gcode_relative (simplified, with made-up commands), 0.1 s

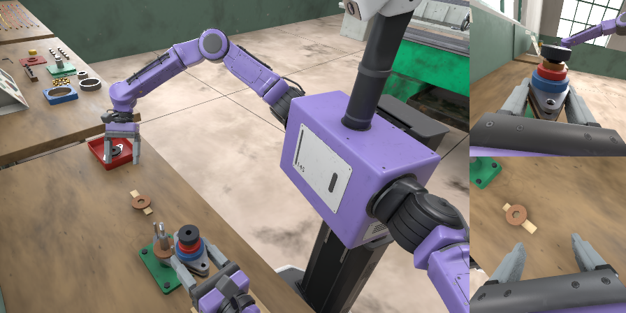R 581 -398 91, 23 52 -82, 91 -41 -1, 78. L 489 93 198, 28 -96 0, -96 -28 0, 58. Base. Camera 566 435 718, -33 -71 -62, -92 39 4

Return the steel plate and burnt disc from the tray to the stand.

T1 G91 G1 X3.9 Y-21.8 Z-1.0 A-0.1 B0.1 C-5.6 S78.5
T2 G91 G1 X0.0 Y0.0 Z0.0 A0.0 B0.0 C0.0 S48.3
